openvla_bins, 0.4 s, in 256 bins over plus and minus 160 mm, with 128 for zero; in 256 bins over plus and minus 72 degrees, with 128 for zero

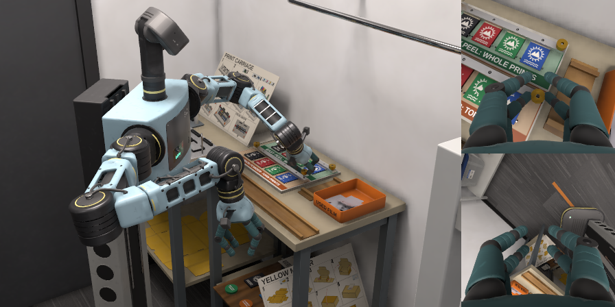R 28 220 1432, 19 90 39, -95 7 29, 30, tips 19 -23 131, 19 23 131, -19 23 131, -19 -23 131. L 261 44 2096, 36 47 80, 83 24 -51, 16, tips 19 17 131, 19 -16 131, -19 -18 131, -19 17 131. Base. Camera 1018, -2 -90 -44

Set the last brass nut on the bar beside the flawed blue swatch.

128 128 128 128 128 128 69 128 128 128 128 128 128 128 128 128 128 128 128 128 135 131 128 128 128 38 128 128 128 128 128 128 128 129 127 128 127 128 128 128 128
